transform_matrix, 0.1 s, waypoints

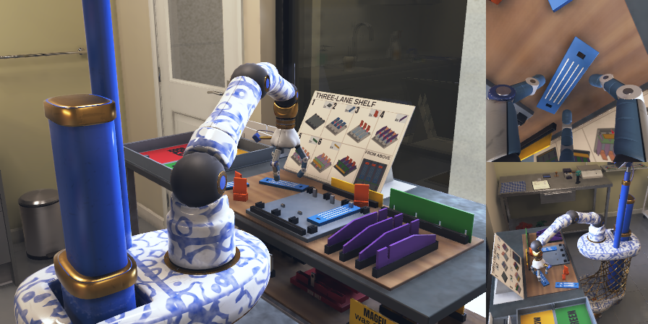R 570 346 49, -1 1 -100, 94 35 -1, 77, tips 0 -47 147, 41 23 147, -40 23 147. Base. Camera -420 -849 553, 55 79 -29, 82 -58 -2
matrix: -0.347 0.938 -0.011 0.570 0.938 0.347 0.008 0.346 0.011 -0.008 -1.000 0.049; gripper: 0.077; thumb: 0.000 -0.047 0.147; index: 0.041 0.023 0.147; middle: -0.040 0.023 0.147
base: 0.000 0.000 0.000

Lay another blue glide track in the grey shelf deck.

matrix: -0.347 0.938 -0.011 0.573 0.938 0.347 0.008 0.345 0.011 -0.007 -1.000 0.038; thumb: 0.000 -0.047 0.146
base: 0.000 -0.001 0.000
